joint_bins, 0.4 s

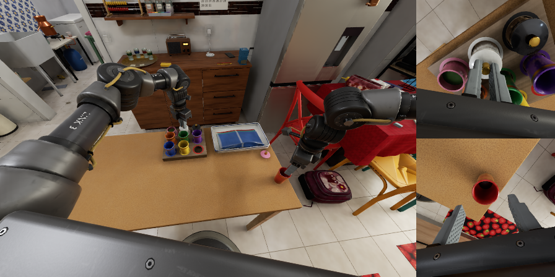R joints 110 38 -122 119 -66 4 -73, 457 -277 138, 0 0 -100, 87 -49 0, 66. L joints 93 12 -119 48 -70 21 100, 668 239 85, 0 -1 -100, -49 -87 1, 13. Torso joints 741. Base. Camera 127 12 634, 64 10 -76, 15 -99 0

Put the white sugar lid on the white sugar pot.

128 128 128 128 128 128 128 153 126 127 127 125 129 128 127 18 128 128 128 128
